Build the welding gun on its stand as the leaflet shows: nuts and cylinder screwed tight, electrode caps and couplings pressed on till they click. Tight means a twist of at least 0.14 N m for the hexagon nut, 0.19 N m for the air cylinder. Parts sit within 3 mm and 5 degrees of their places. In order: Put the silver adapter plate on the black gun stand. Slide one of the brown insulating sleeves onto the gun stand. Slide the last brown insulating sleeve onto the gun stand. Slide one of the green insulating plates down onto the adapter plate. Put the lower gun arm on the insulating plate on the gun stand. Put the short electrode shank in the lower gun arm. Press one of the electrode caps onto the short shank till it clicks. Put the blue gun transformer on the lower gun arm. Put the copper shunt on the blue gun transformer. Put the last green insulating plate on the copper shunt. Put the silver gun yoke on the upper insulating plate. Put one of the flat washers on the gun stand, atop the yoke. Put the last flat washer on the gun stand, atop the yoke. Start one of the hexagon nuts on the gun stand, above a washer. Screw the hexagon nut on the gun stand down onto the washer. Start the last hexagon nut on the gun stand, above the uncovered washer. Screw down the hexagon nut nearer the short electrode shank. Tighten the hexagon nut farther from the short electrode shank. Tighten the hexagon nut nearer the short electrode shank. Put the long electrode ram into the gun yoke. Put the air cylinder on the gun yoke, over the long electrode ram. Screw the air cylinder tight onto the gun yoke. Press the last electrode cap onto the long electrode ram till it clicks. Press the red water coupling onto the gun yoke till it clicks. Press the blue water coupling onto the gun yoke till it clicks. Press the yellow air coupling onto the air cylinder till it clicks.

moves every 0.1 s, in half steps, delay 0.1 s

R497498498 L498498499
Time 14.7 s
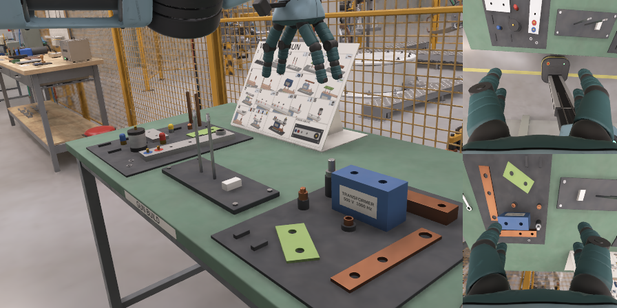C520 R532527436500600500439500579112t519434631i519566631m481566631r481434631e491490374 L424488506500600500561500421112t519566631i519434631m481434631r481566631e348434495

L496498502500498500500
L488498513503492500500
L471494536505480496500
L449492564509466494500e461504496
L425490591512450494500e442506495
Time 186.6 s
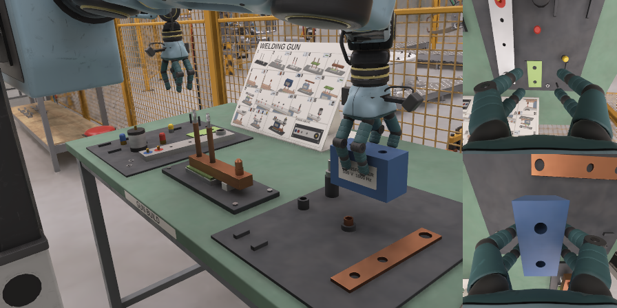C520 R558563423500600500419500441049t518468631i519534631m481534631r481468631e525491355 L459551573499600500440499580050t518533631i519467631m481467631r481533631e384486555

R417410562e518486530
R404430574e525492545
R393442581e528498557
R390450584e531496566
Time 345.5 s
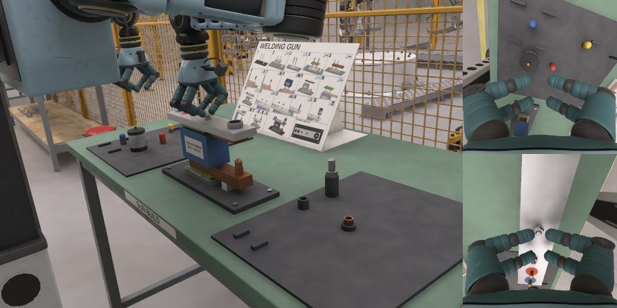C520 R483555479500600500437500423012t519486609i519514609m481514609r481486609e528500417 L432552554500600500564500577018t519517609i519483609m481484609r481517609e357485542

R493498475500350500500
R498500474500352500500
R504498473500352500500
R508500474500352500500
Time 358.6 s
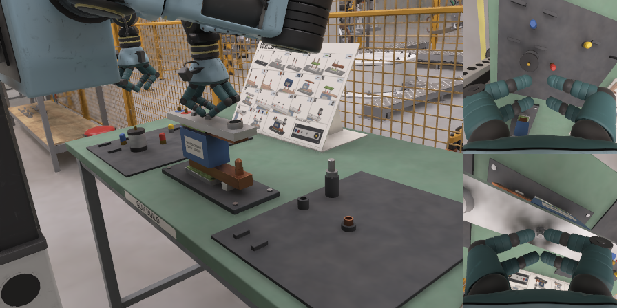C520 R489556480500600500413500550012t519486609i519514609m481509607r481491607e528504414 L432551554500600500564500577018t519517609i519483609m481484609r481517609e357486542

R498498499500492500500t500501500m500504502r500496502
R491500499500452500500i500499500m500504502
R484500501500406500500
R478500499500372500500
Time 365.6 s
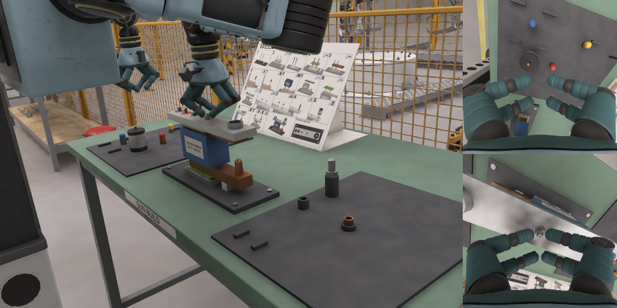C520 R489556480500600500413500550013t519486609i519515609m481510607r481490607e528505414 L432552554500600500564500577018t519517609i519483609m481484609r481517609e357486542

R487498501500426500500r500497501
R480498501500382500500
R477498498500358500500m500501500
R476500493500350500500
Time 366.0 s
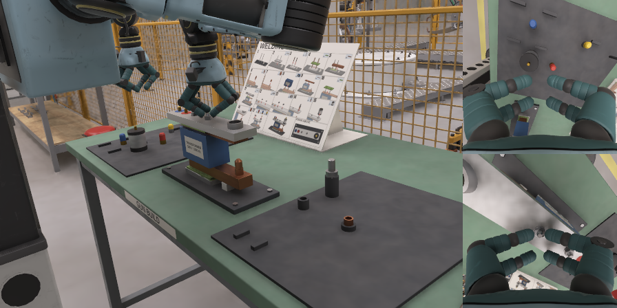C520 R487556481500600500402500518012t519486609i519514609m481513609r481486609e528503416 L432552554500600500564500577018t519517609i519483609m481484609r481517609e357486542

R476500488500348500500
R479500485500346500500
R482498480500346500500
R487498476500348500500e508472496
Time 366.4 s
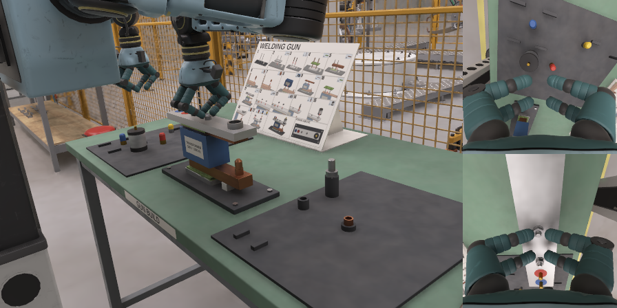C520 R483556479500600500424500435012t519486609i519514609m481514609r481486609e528500417 L432552554500600500564500577018t519517609i519483609m481484609r481517609e357486542

R493498475500348500500
R497500473500348500500
R502500472500348500500
R508500474500348500500
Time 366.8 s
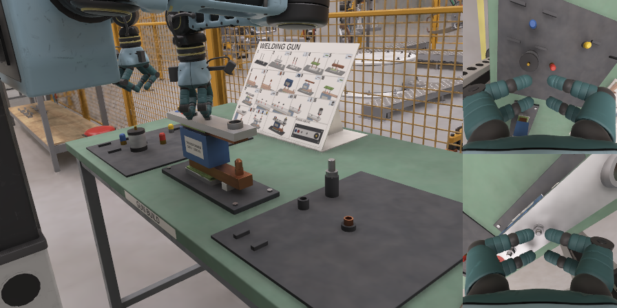C520 R482556476500600500503500400012t519486609i519514609m481514609r481486609e529496416 L432552554500600500564500577018t519517609i519483609m481484609r481517609e357486542

R513498478500346500500
R513498482500374500500t500505500i500495500m500495500r500505500
R508498489500422500500
Rt500505500i500495500m500495500
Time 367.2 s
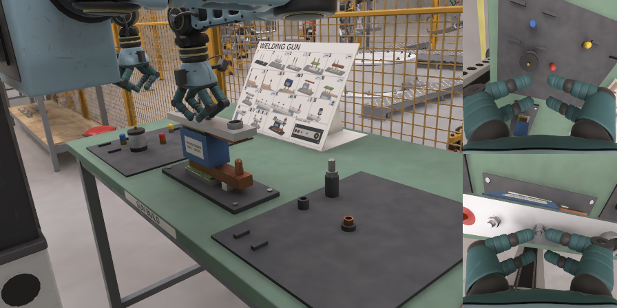C520 R483556472500600501578500437011t519486609i519513609m481513609r481486609e531492413 L432552554500600500564500577018t519517609i519483609m481484609r481517609e357486542

Rt500503500i500495500m500495500r500505500
R500500497500498500500t500500499i500500499m500495500r500505500
Rr500505500
R500502497t500504497i500495496m500497497r500503497
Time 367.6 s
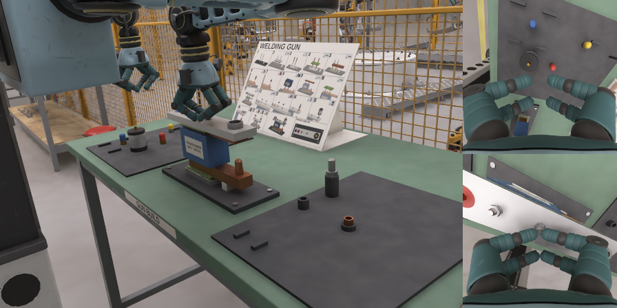C520 R484555472500600500586500450004t519490610i519510610m481508609r481492609e531492412 L432552554500600500564500577018t519517609i519483609m481484609r481517609e357486542

Rt500509494i500488491m500490491r500509491
Rt500512490i500482485m500485484r500515484
Rt500513489i500481483m500484484r500515485
hold
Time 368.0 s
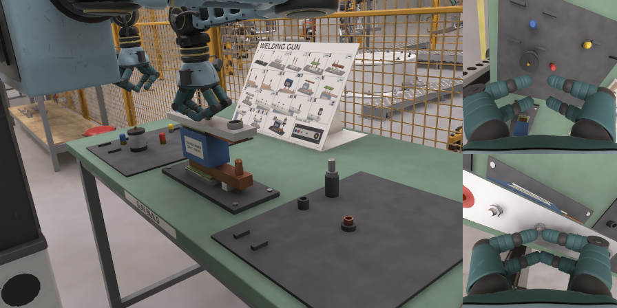C520 R484556472500600500587500450004t519490609i519510609m481505607r481495607e531492412 L432552554500600500564500577018t519517609i519483609m481484609r481517609e357486542

Rm500486486r500514487
hold
hold
R500500497500500500500
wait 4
R500500497500504500500
R498500499500520500500
R494500501500538500500
R493500503500552500500
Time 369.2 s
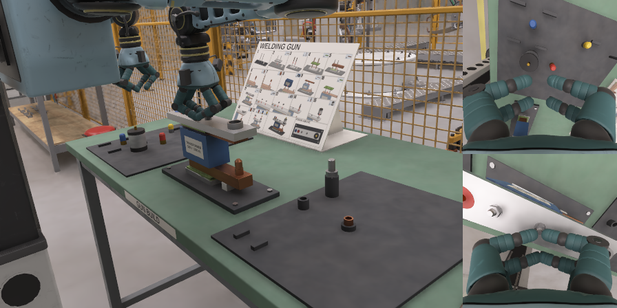C520 R484556472500600500585500447003t519490609i519510609m481505607r481495606e531492412 L432552554500600500564500577018t519517609i519483609m481484609r481517609e357486542

R493500503500558500500
R495500504500560500500
R495500504500560500500
R497500505500560500500
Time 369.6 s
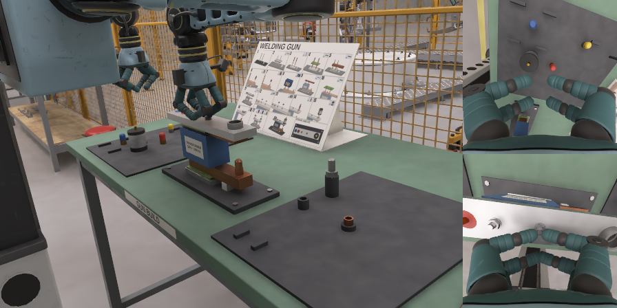C520 R482556473500600500565500424003t519490609i519510609m481505607r481495606e531493414 L432552555500600500564500577018t519517609i519483609m481484609r481517609e357486542

R497500505502560501500
R498500506502560501500
R499500504502560501500
R499500504500560500500
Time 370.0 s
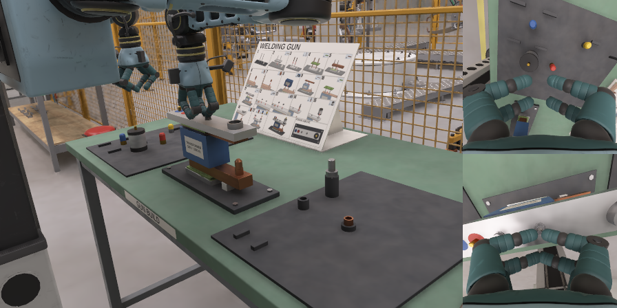C520 R482556475500600500535500406004t519490609i519510609m481505607r481495606e530495415 L432552555500600500564500577018t519517609i519483609m481484609r481517609e357486542

R501500506500562500500
R502500504500562500500
R504500505500562500500
R507500505500562500500
